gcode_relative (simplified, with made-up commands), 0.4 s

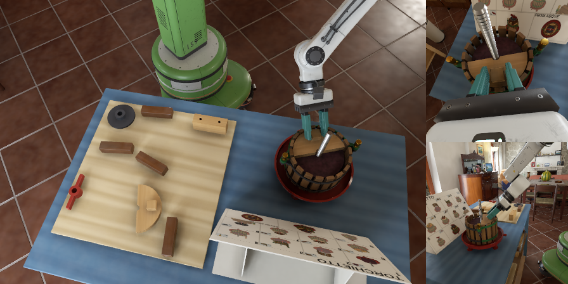R 803 -160 165, 62 -37 -69, -51 -86 0, 37. Base. Camera 999 -658 1014, -39 27 -88, 65 76 -5

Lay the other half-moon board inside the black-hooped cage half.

G91 G1 X-3.7 Y2.0 Z4.3 A0.0 B0.0 C0.0 S34.4
